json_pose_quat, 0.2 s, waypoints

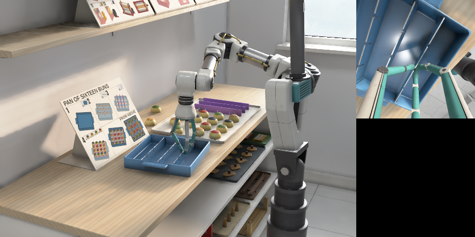R 391 164 46, 1 2 -100, -98 -21 -2, 0, tips 0 -8 200, 5 2 199, -5 2 199. Base. Camera -609 1709 821, 53 -79 -33, -83 -55 0
{"arm": {"position": [0.391, 0.164, 0.046], "rotation": [0.010, -0.779, 0.627, 0.000], "gripper": 0.000, "thumb": [0.000, -0.008, 0.200], "index": [0.005, 0.002, 0.199], "middle": [-0.005, 0.002, 0.199]}, "base": [0.000, 0.000, 0.000]}

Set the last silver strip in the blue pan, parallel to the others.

{"arm": {"position": [0.392, 0.164, 0.038], "rotation": [0.012, -0.779, 0.627, 0.000], "thumb": [0.000, -0.005, 0.199], "index": [0.003, 0.000, 0.198], "middle": [-0.003, 0.000, 0.198]}}
